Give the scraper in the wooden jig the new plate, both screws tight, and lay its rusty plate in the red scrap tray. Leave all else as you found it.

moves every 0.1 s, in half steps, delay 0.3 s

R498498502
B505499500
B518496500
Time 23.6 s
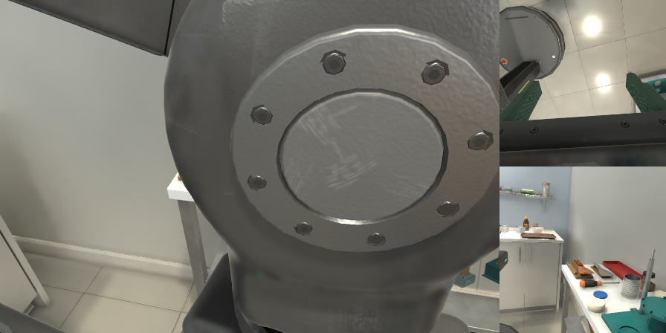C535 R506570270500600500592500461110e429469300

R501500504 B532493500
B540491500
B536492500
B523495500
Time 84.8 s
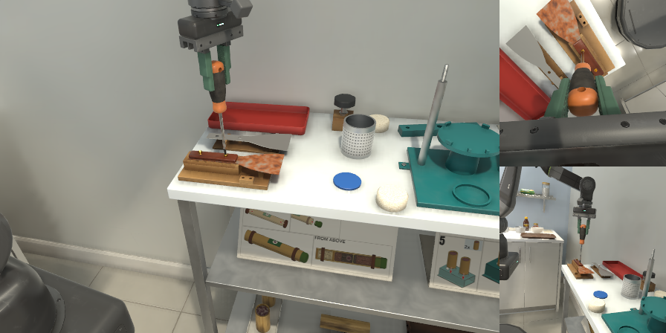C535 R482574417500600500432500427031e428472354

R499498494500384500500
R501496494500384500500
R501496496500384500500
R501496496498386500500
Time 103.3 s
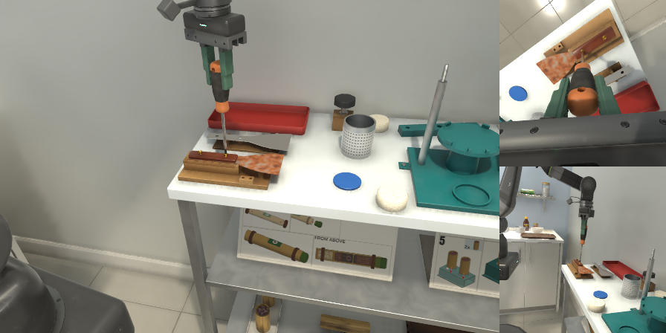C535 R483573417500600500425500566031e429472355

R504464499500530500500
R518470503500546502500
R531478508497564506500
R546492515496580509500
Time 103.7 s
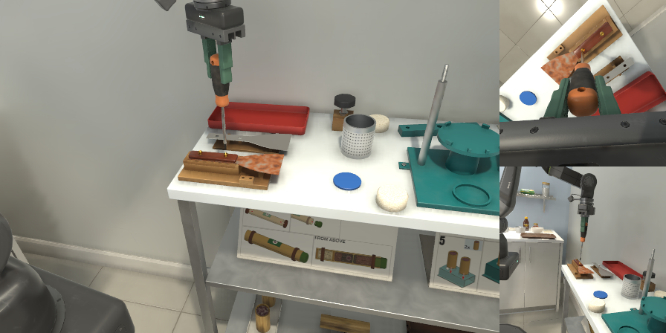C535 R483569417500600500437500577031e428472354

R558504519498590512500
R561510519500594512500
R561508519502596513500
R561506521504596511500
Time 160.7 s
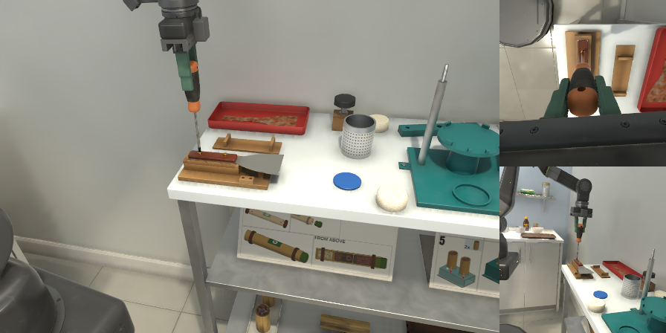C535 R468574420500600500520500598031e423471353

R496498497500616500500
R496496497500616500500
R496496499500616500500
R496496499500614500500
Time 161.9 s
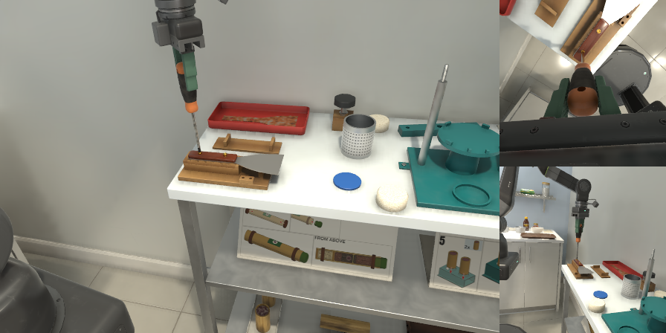C535 R467574420500600499538499408031e422470352

R500502500502616500500
R500502500502614500500
R502502500500614500500
R502502500500616500500
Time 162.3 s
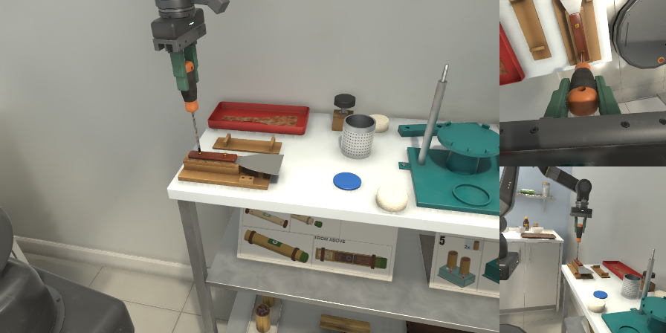C535 R467574421500600500445500417031e423471353

R502502500500616500500
R500502498502608500500
R500502498502566500500
R498502498502524500500
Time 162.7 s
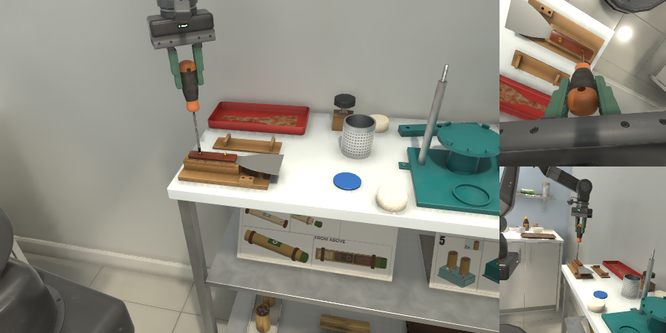C535 R468574421500600499403500477031e423471353

hold
hold
R498502500500488500500
R498500500500478500500
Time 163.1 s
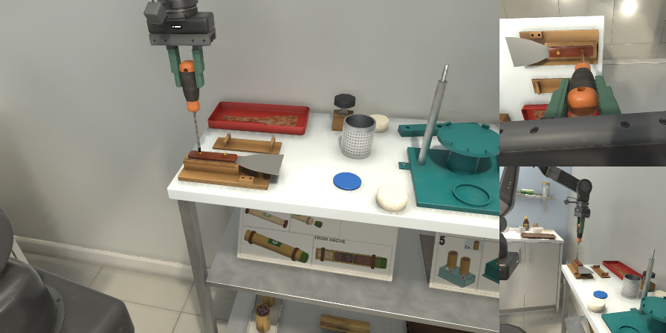C535 R468574421500600500402500518031e423471353

R500492500500482500500
R500484500502486500500
R498484498502466500500
R496492497500436500500
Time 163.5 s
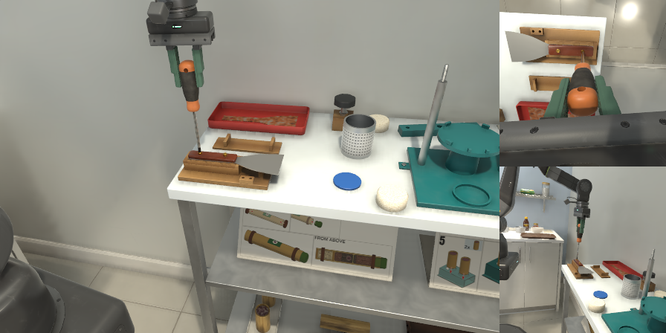C535 R468574421500600500400500509031e423471353

R496498497500408500500
R496500497500392500500
R496500497500386500500
R496500497500386500500
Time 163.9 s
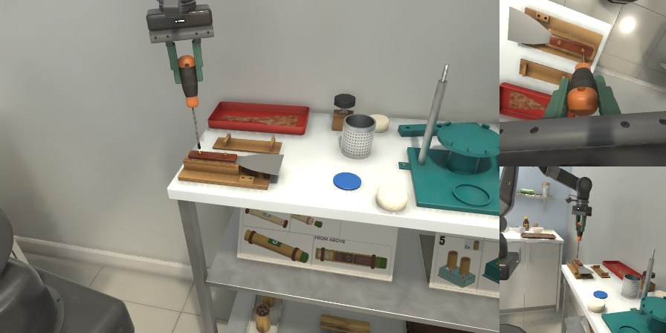C535 R468572421500600500403500474031e422470352

R497498495500384500500
R499498496500384500500
R499498496500384500500
R499500496500384500500
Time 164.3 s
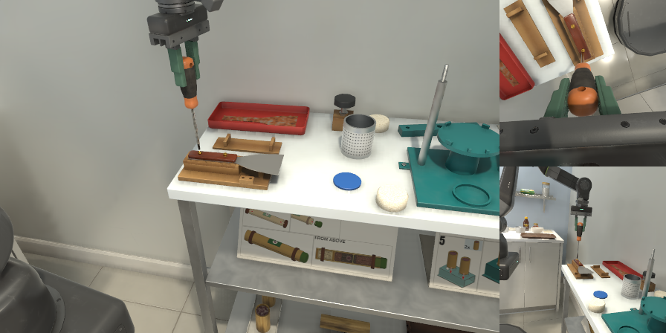C535 R467572421500600500456500410031e422470352

R499500494500384500500
R501500494500386500500
R501498496500386500500
R500498498500384498500
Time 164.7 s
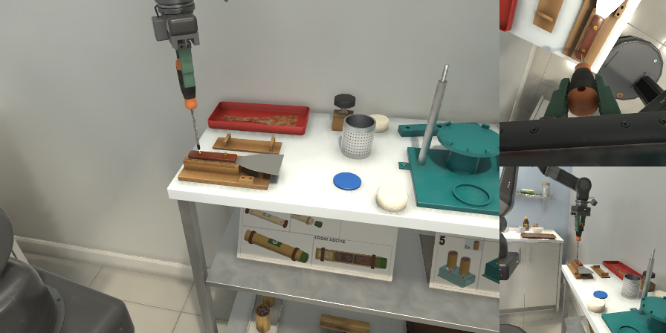C535 R467572420500600500541500409031e422470352

R502498498500384498500
R503500496500384500500
R502500498500384500500
R502498498500384500500
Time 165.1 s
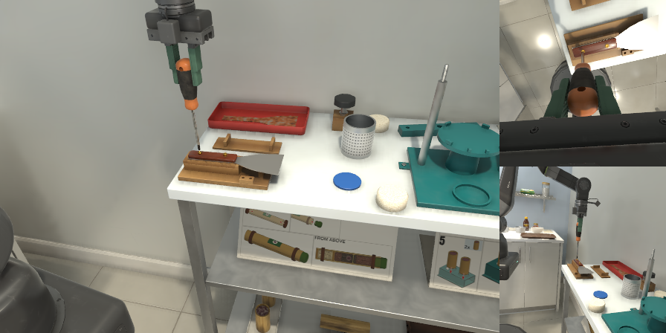C535 R467572420500600500596500472031e422470351

R500498500500384500500
R500500500500384500500
R500500500500384500500
R502500500500392500500
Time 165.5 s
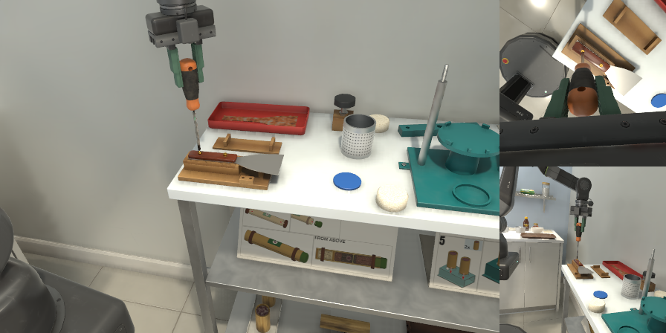C535 R468572420500600500583500556031e422470352

R500506498500432500500
R498510498502484500500
R498508498502544498500
R498502498500592500500
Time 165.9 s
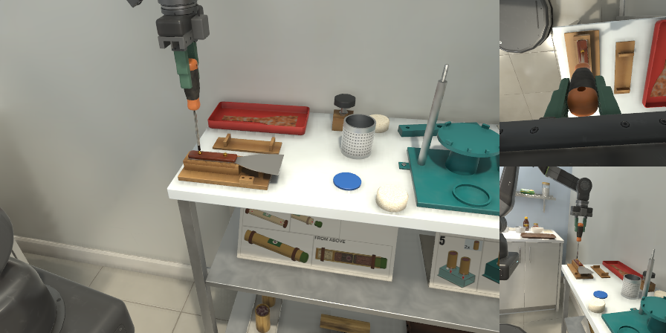C535 R468573420500600500517500599031e423470352

R498502498500612500500
R496500497500616500500
R496498497500616500500
R496496497500616500500
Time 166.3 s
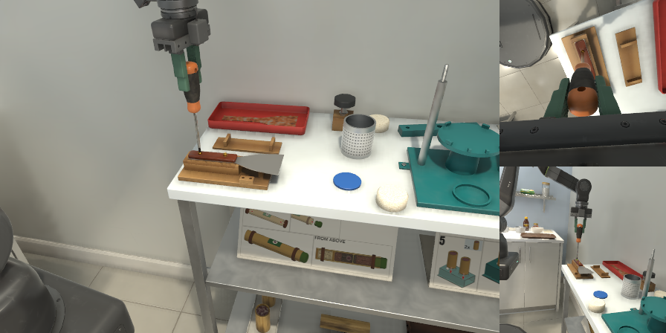C535 R468574420500600500556500583031e423470353

R496496497500614500500
R496496499500614500500
R496500499502614500500
R496502499502614500500
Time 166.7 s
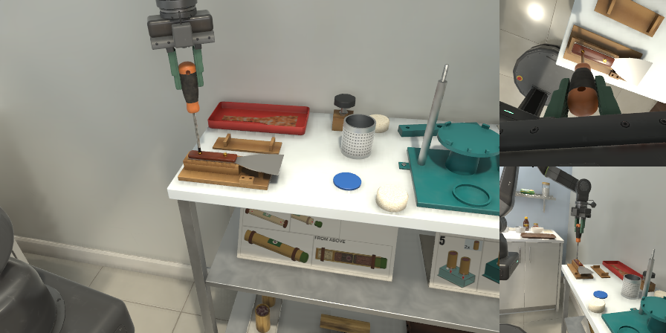C535 R468574419500600500599500511031e423470352

R498502500500614502500
R498502502500616502500
R498502502500616500500
R498502502500614500500
